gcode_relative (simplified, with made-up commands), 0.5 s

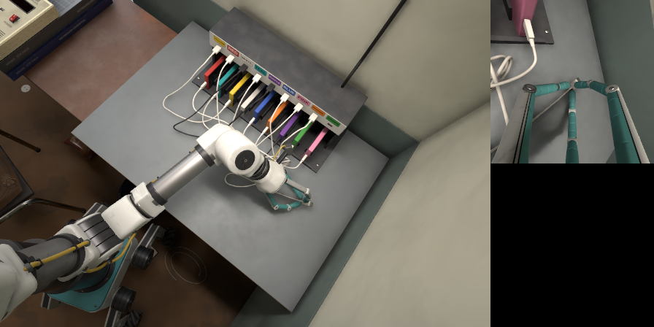R 412 -621 16, 3 -69 -72, -85 -40 35, 11, tips 0 -12 199, 10 6 199, -10 6 199. Base. Camera 180 -464 841, 32 3 -95, 33 -94 8

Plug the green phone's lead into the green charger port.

G91 G1 X-0.4 Y0.3 Z-2.4 A0.0 B0.0 C0.0 S9.6
M100 (thumb) 0.0 -0.4 0.8
M100 (index) 0.8 0.9 0.9
M100 (middle) -1.1 0.9 0.9
